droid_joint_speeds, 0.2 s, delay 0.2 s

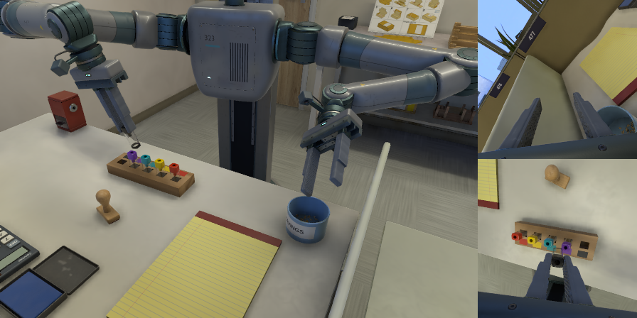R joints 104 43 -91 113 114 -83 79, 513 -140 155, -12 23 -97, -16 -96 -21, 21. L joints 87 78 -101 143 2 -64 45, 606 359 157, 96 -1 -27, -20 -70 -69, 60. Torso joints 528. Base. Camera 1122 355 531, -80 -25 -54, -30 95 1

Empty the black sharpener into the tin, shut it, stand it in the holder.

[-0.10, 0.03, -0.05, 0.05, -0.14, 0.05, 0.01, 1.00, 0.00, 0.00, 0.00, 0.00, 0.00, 0.00, 0.00, 0.53, 0.000, 0.000, 0.000, 0.00]
